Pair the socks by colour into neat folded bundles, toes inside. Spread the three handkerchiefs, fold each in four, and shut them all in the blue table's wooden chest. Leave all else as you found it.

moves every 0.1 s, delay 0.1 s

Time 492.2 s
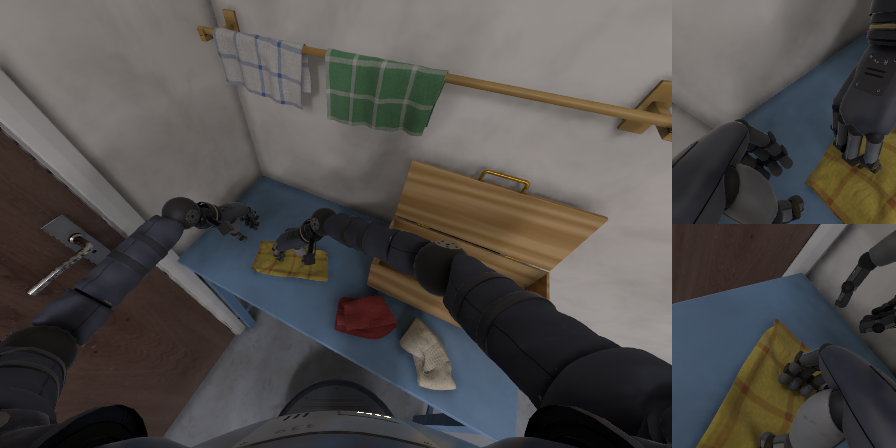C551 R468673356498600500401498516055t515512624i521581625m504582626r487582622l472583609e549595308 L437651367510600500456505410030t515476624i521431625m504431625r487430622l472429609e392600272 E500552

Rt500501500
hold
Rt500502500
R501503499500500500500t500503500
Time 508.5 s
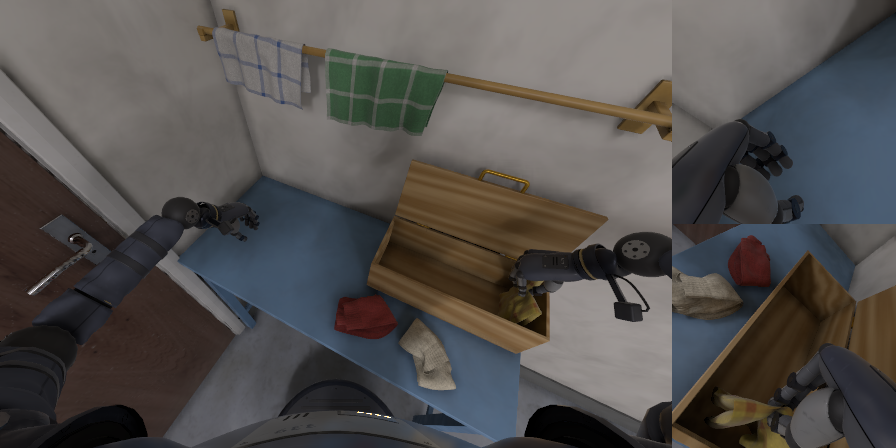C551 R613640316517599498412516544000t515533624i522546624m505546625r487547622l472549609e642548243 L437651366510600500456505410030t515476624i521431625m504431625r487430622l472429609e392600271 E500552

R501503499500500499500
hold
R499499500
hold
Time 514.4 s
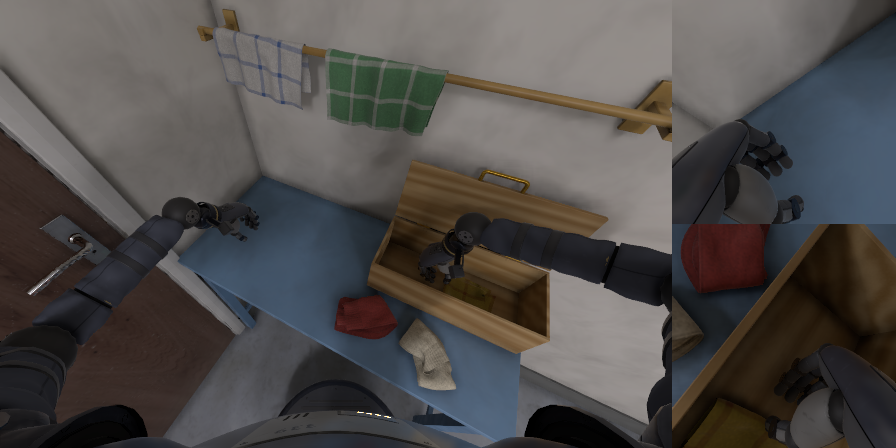C551 R575660335539590480420544541022t515528625i521565626m504566625r487566622l473568609e626573284 L437651366510599500456505410030t515476624i521431625m504431625r487430622l472429609e392600271 E500552

R497473499505503509500
R498473499505504508500
R498474499505504508500
R498473498505505508500
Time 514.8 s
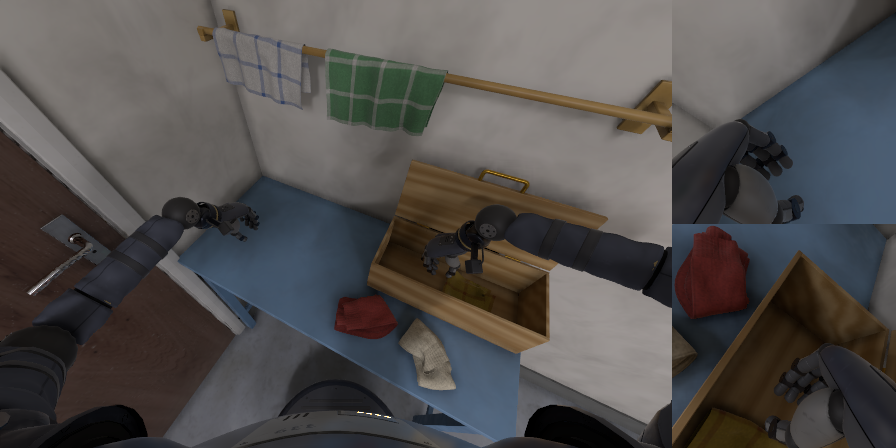C551 R573648335526596486418529548022t515528625i521565626m504566625r487566622l473568609e632568277 L437651366510599500456505410030t515476624i521431625m504431625r487430622l472429609e392600271 E500552

R499473498505506508500
R499474498504506508500
R499479498503505506500
R500485498503504504500
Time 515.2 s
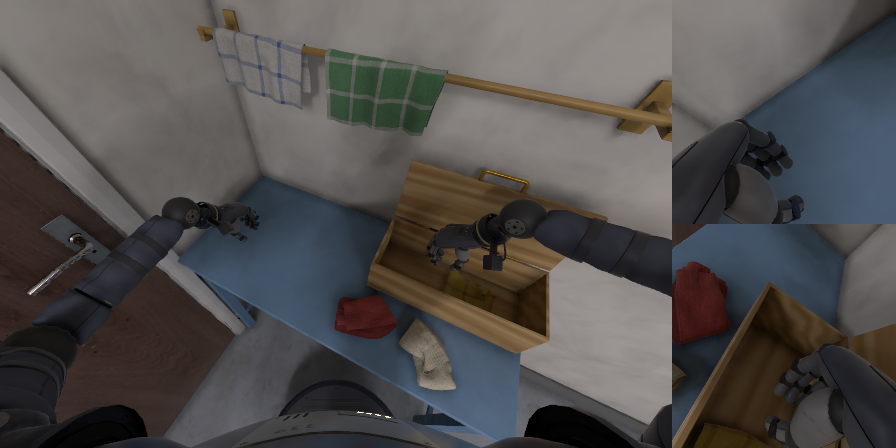C551 R573638334515598490419518556022t515528625i521565626m504566625r487566622l473568609e635564271 L437651366510599500456505410030t515476624i521431625m504431625r487430622l472429609e392600271 E500552

R500492499
R500498500500500501500
hold
hold
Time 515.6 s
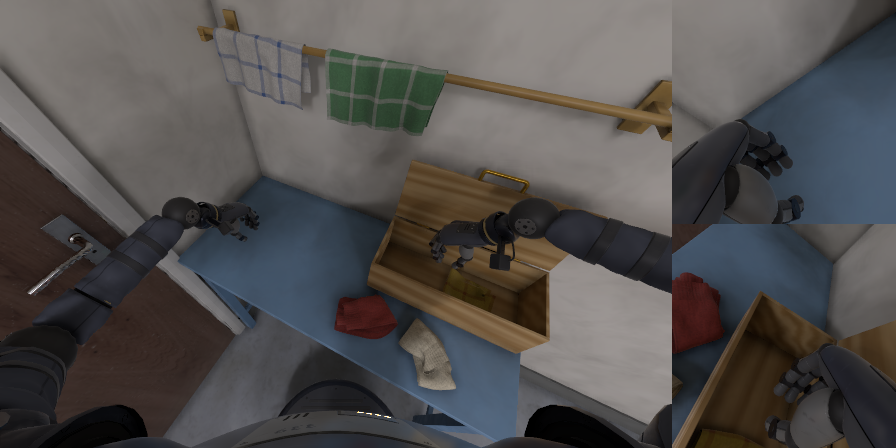C551 R572635334512599492420514558022t515528625i521565626m504566625r487566622l473568609e637562268 L437651366510599500456505410030t515476624i521431625m504431625r487430622l472429609e392600271 E500552

R497498501501503501500t500496500i500504500m500504500r500504500l500504500 L503496500502499500500t500503500i500497500m500497500r500497500l500497500
R493495503502507503500t500493500i500507500m500507500r500507500l500507500 L507491499505498499500
R489493504503510504500 L510485498508498499500
R485492505504512505500 L512482498510497498500
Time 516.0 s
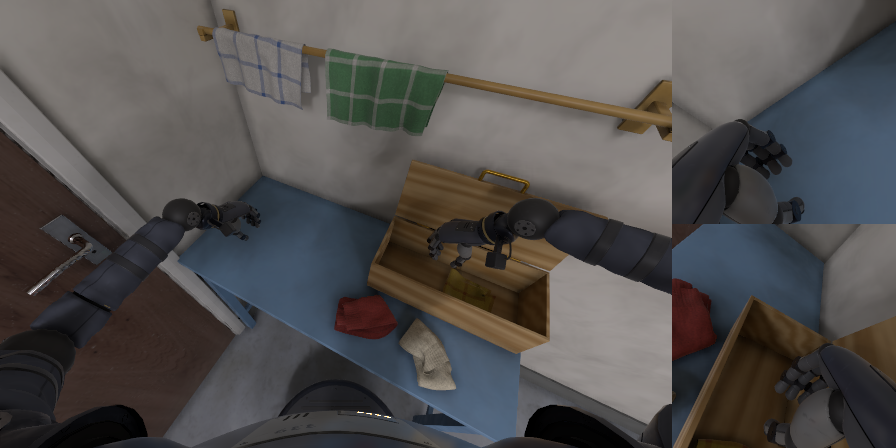C551 R569634335507600493426510566034t515522625i521571626m504572625r487572622l473574609e637562268 L440647366511599507458511410035t515478624i521428625m504428625r487427622l472426609e391601269 E500552

R484491506505513505500 L514480499511497498500
R485490507506513505500e500499501 L515481498511497498500
R485490506506513506500 L514482498511497497500
R485491505505512506500 L514482499511497497500
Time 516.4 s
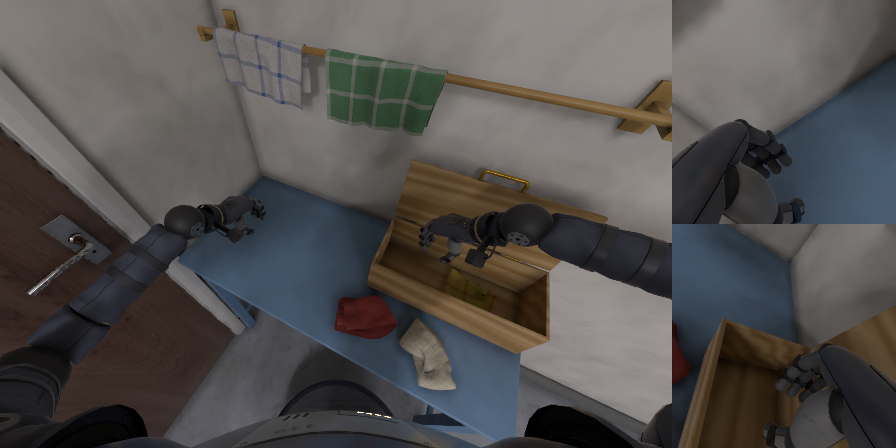C551 R562629339498600501440498580036t515521624i521572626m504573625r487573622l473575609e637562268 L446638366513596525463528411035t515479624i521428625m504428625r487427622l472426609e392604263 E500552

R486491505505511506500 L513482499510497497500
R487491506506511506500 L513484499510497497500
R487491505506510506500 L513484499510497498500
R488491504506509506500 L512484499510498497500
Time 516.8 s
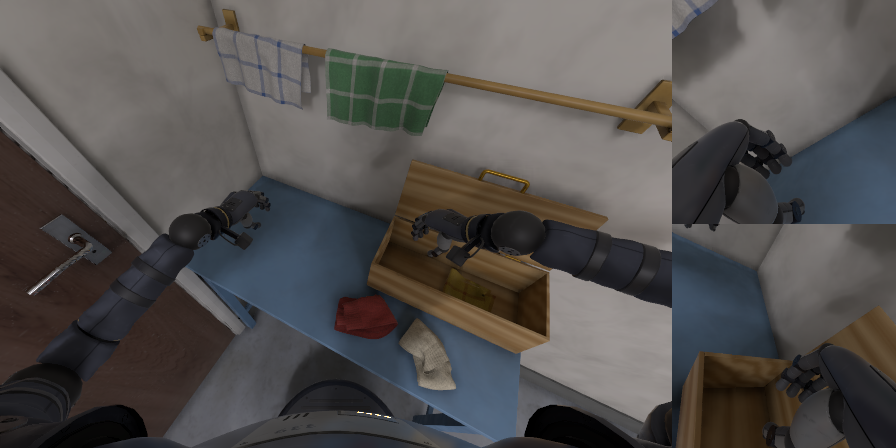C551 R556625341490599511454486588036t515521624i521572626m504573625r487573622l473575609e636565268 L452630367515590540468543416035t515479624i521428625m504428625r487427622l472426609e396610259 E500552

R489492504507509506500 L512485499510498497500
R488492505507509506500 L512486499510497497500
R488492505508509505500 L511486499510498496500
R488492504509509504500 L511487499509499496500
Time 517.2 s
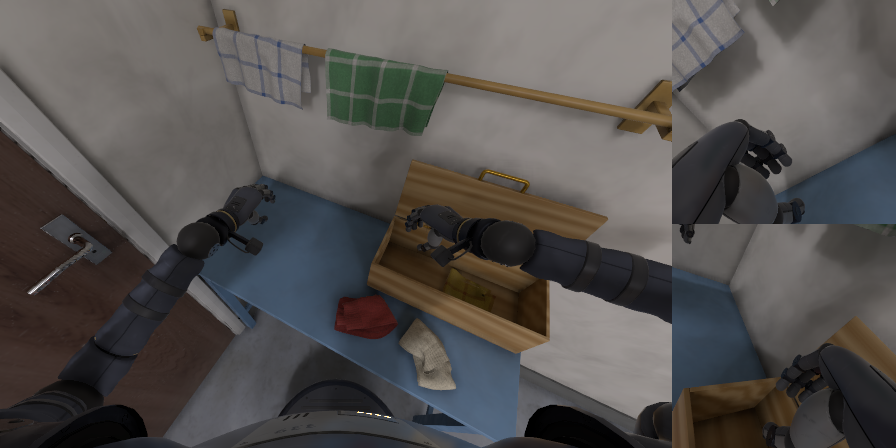C551 R550621344484596523469473591036t515521624i521572626m504573625r487573622l473575609e634570269 L458623367519582554474557422035t515479624i521428625m504428625r487427622l472426609e403616254 E500552

R487492504510509504500 L511487500509498497500
R487492505511509504500 L511488499510499496500
R488493504512509504500 L510488499510500496500
R488492504512509504500 L510489500510500496500
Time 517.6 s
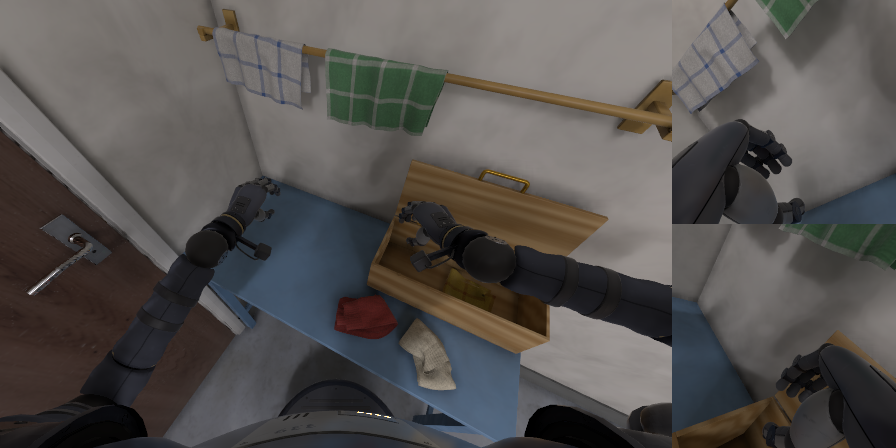C551 R545618346482589541483456588036t515521624i521572626m504573625r487573622l473575609e631579270 L462617367522572566478569431035t515479624i521428625m504428625r487427622l472426609e410620251 E500552

R488492504512509503500 L510489500510501496500
R488492504513509502500e484524506 L510490500510501496500
R489493503513509502500 L509490500511501496500
R490493503513509502500 L509490500511502496500
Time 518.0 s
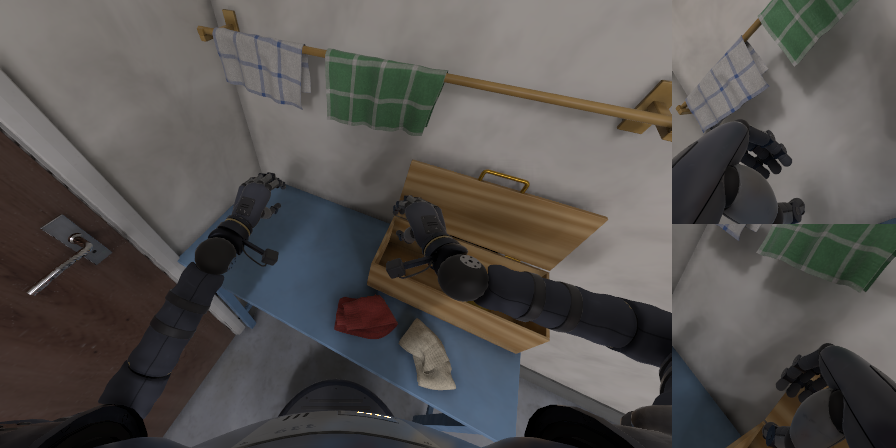C551 R540614349485579559498440580036t515521624i521572626m504573625r487573622l473575609e624590272 L467612368527559576482581444035t515479624i521428625m504428625r487427622l472426609e417624248 E500552

R491493503513508502500 L509490499511502496500
R492492502513508501500 L509490500511502495500
R493492501512507501500 L509491500510503495500
R494492501512506500500 L509491500510503496500
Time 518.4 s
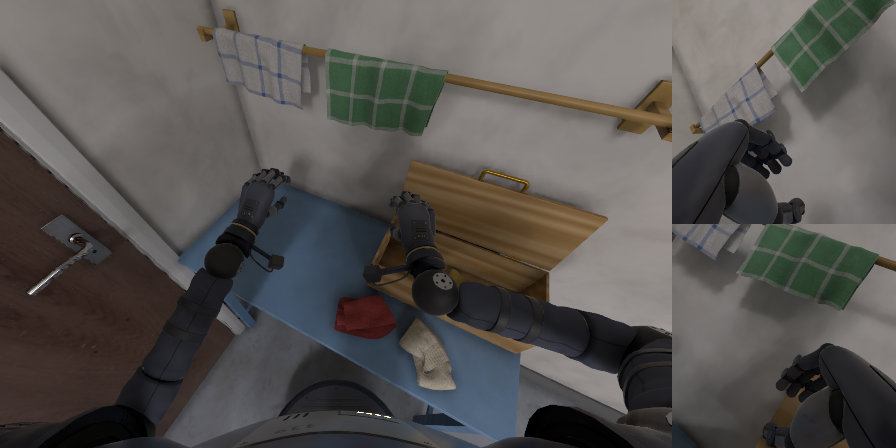C551 R536610350491566575508426566036t515521624i521572626m504573625r487573622l473575609e616600272 L471607368533544583486590458035t515479624i521428625m504428625r487427622l472426609e421625247 E500552

R495492501512506500500e487512503 L508491501511503496500
R497491500512506500500 L508490501511503496500
R498491500511505499500 L508491501510502496500
R498492500511504499500 L508492501510502496500
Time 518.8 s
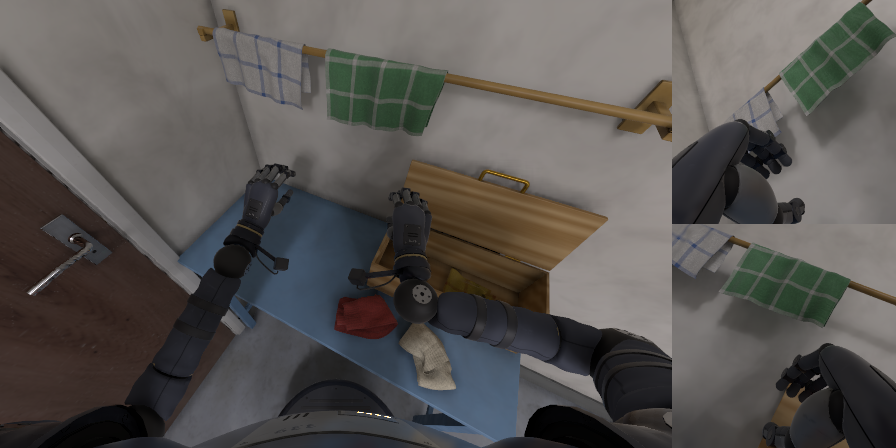C551 R535605351499551586513415551036t515521624i521572626m504573625r487573622l473575609e610605273 L475602368539528588490596474035t515479624i521428625m504428625r487427622l472426609e424626248 E500552

R498491500512504499500 L508492501510503496500
R498491500512504498500 L508492501510503496500
R498490500512503498500 L507492502510502495500
R498490500512503497500 L507492502509502495500
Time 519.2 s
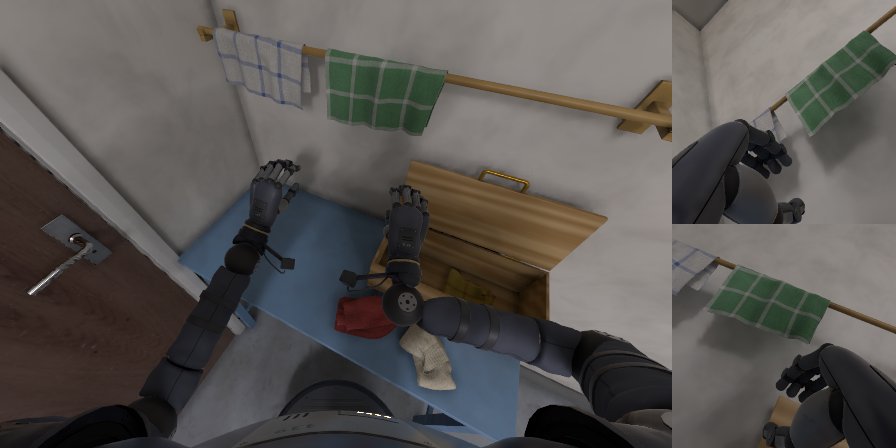C551 R534600351505534594513407533036t515521624i521572626m504573625r487573622l473575609e607608273 L479598369544511589496599490035t515479624i521428625m504428625r487427622l472426609e428627252 E500552

R499491500512503497500 L508492502509502496500
R499490500512503497500 L507493502509502496500
R499490501513502496500e496499507 L506493502510502496500
R498490501513502496500e497498508 L507492502510502496500
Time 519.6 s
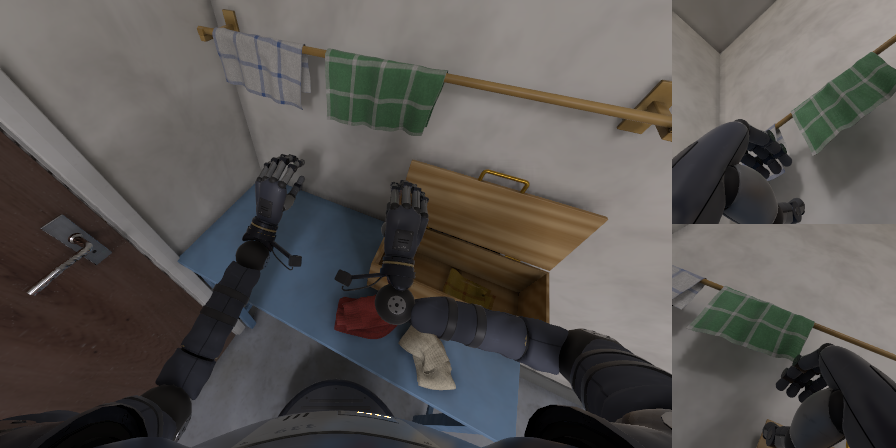C551 R534595351510515598509401514036t515521624i521572626m504573625r487573622l473575609e604608275 L482594370547495588502600505035t515479624i521428625m504428625r487427622l472426609e432627256 E500552

R499490500513502495500 L507493502510502496500
R499489500513502495500 L507493502510502496500
R499489501513502494500 L507493503509502496500
R500490501513502494500 L506493503510503496500
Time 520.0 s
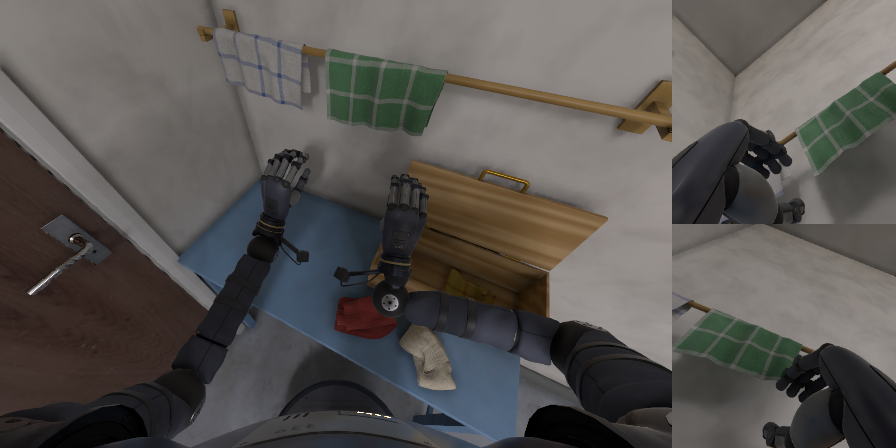C551 R533590351514494599501400494036t515521624i521572626m504573625r487573622l473575609e602608278 L485590371548479585509598520035t515479624i521428625m504428625r487427622l472426609e436626263 E500552

R500490501514501493500 L506493503510503495500
R499489501514501492500 L506494503510502495500
R500488501514501492500 L506494503510502496500
R501488501514501492500 L506494503510503496500
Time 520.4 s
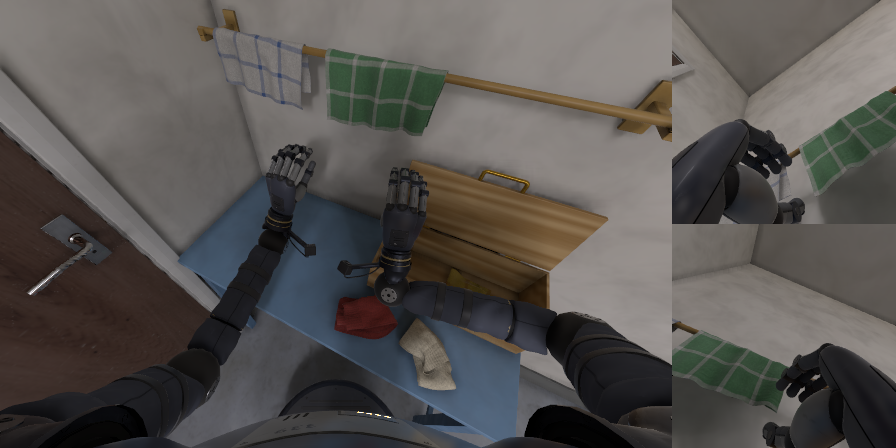C551 R533585351514474596491403475036t515521624i521572626m504573625r487573622l473575609e602607280 L488587372549464579516593533035t515479624i521428625m504428625r487427622l472426609e440625269 E500552

R501489501514501491500 L506494503510503496500
R500489502513501491500 L505494503510502496500
R500491502511501493500 L504495503508502497500
R501493501508500495500 L503497502505502498500
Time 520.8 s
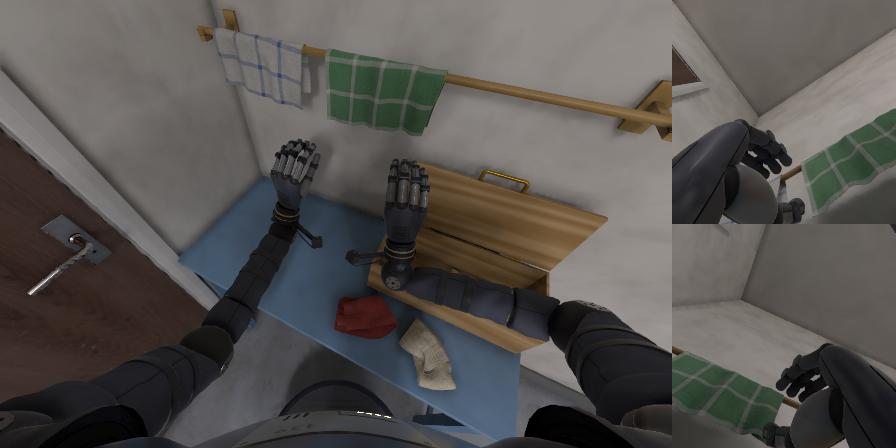C551 R533579352510452587478414455036t515521624i521572626m504573625r487573622l473575609e603603284 L490584373550448570523585547035t515479624i521428625m504428625r487427622l472426609e446620279 E500552

R500496500504500497500 L502498501503501499500
hold
hold
hold
R501499503t500498500i500502500m500502500r500502500l500502500 L501499503t500502500i500498500m500498500r500498500l500497500
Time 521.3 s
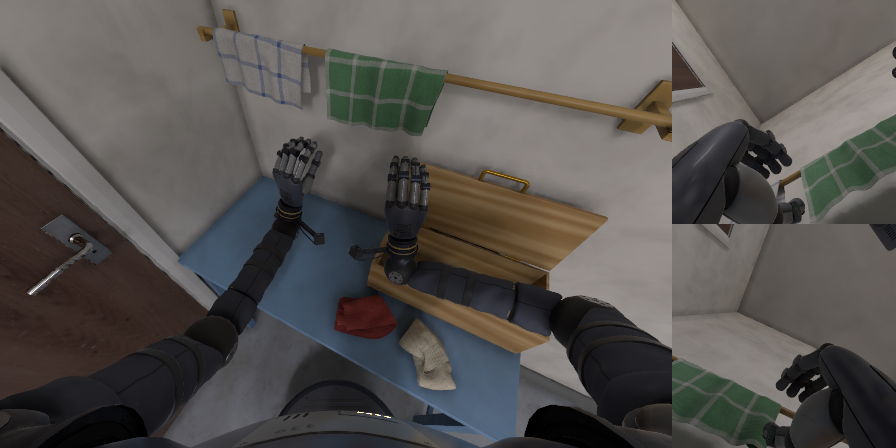C551 R533578352509448585475416452036t515521624i521572626m504573625r487573622l473575609e604602285 L491583373550446568524584549035t515479624i521428625m504428625r487427622l472426609e447619282 E500552

R503498506 L503497507
R505497510 L505496510m500498500
R507497513 L506495512
R507496513 L506494513
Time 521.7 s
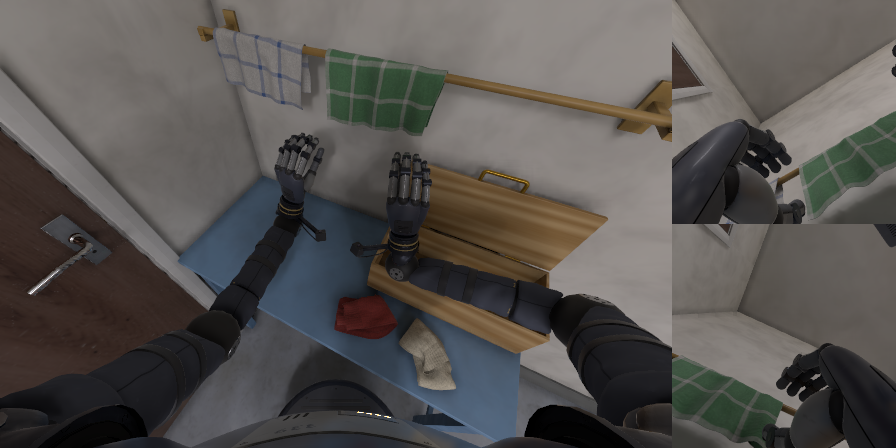C551 R535577355509449585475416452040t515520624i521574626m504574625r487575622l473576609e604601286 L492582376550446568524584549039t515480624i521426625m504426625r487425622l472423609e449616286 E500552

R507495513500499500500e502492507 L506494513
R507495513 L507494513
R507495513 L507493513e502488516
R506495512 L507493513e499487517
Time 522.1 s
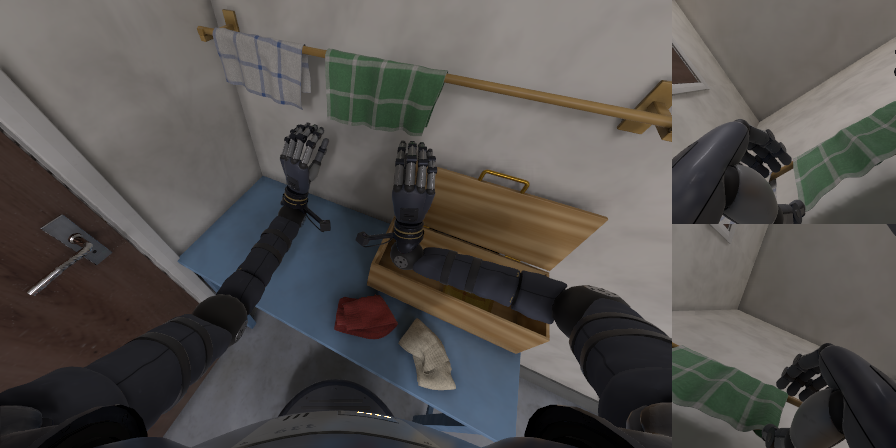C551 R538575361508448585476416451040t515519624i521574626m504574625r487575622l473576609e605598289 L495579382550446568524584549039t515480624i521426625m504426625r487425622l472423609e451611292 E500552

R506494512 L506494513e500486516
R506494512 L506494512e502485516
R507494512 L506493512e503484515
R506493512 L507492512e505484515
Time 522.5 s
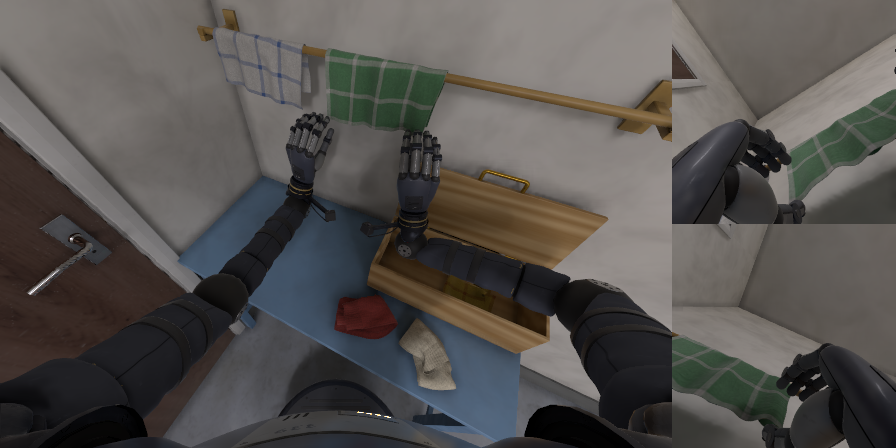C551 R541572367508449585476416452040t515519624i521574626m504574625r487575622l473576609e605596291 L498577388550446568524584549039t515480624i521426625m504426625r487425622l472423609e452605300 E500552

R506493512 L507493512e506483515
R505494509 L505494510e506485512
R503495506 L503496507e505489508
R501497503 L501498503e503495504
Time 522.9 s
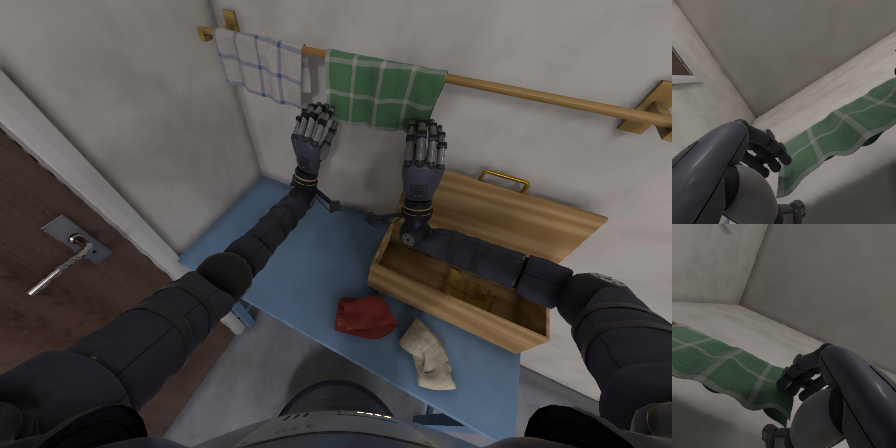C551 R543569371508449585476416452040t515519624i521574626m504574625r487575622l473576609e605594292 L500574393550446568524584549039t515480624i521426625m504426625r487425622l472423609e455598305 E500552

Le500499501
hold
hold
Rt500505500i500495500m500496500r500495500l500495500 Lt500496500i500503500m500504500r500505500l500504500
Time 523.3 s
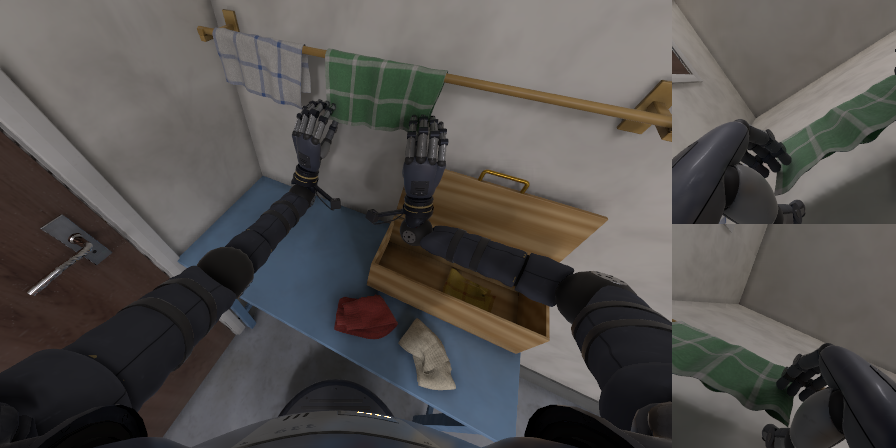C551 R543569372508449585476416452040t515519624i521574626m504574625r487575622l473576609e605594292 L500573393550446568524584549039t515480624i521426625m504426625r487425622l472423609e455598305 E500552

Rt500506500i500494500m500495500r500494500l500494500 Lt500495500i500504500r500506500l500505500
Ri500494500m500495500r500494500 Lt500495500i500504500m500505500r500506500l500505500
Rt500505500i500494500m500495500r500494500l500495500 Lt500496500i500504500m500505500r500506500l500505500
Rt500504500i500494500m500495500r500494500l500495500 Lt500496500i500504500m500505500r500506500l500505500
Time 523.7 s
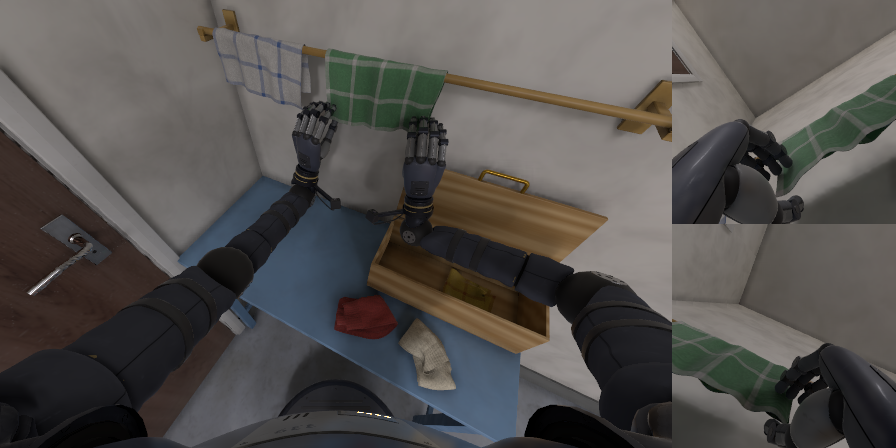C551 R543569372508449585476416452027t515526624i521567626m504569625r487568622l473570609e605594292 L500573393550446568524584549029t515475624i521430625m504431625r487433622l472429609e455598305 E500552

Rt500504500i500494500m500495500r500494500l500495500 Lt500496500i500504500m500505500r500506500l501505500
Rt500505500i500494500m500495500r500494500l500495500 Lt500496500i500504500m500505500r500506500l501505500
Ri500494500m500495500r500494500l500495500 Lt500496500i500504500m500505500r500506500l500505500
Rt500505500i500494500m500495500r500494500l500495500 Lt500496500i500504500m500505500r500506500l500505500
